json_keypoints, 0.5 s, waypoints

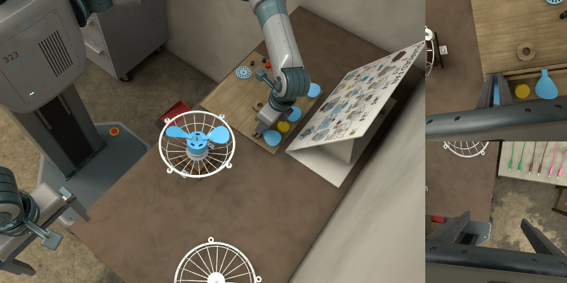R 508 -268 237, 0 0 -100, 0 -100 0, 128. L 622 341 42, -18 0 -98, -1 100 0, 11. Base. Camera 841 -210 952, -29 40 -87, 78 63 3
{"right": {"points": [508.2, -268.1, 357.0, 507.8, -194.3, 236.9, 507.8, -342.3, 237.1]}, "left": {"points": [643.4, 341.4, 160.3, 621.9, 356.6, 42.2, 622.3, 325.5, 42.2]}, "base": [0.0, 0.0, 0.000]}

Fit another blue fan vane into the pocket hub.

{"right": {"points": [508.0, -268.2, 357.0, 507.8, -194.3, 236.9, 507.8, -342.3, 237.1]}, "left": {"points": [626.2, 296.4, 236.0, 607.0, 312.1, 117.7, 605.2, 283.5, 117.7]}, "base": [0.1, 0.0, 0.000]}
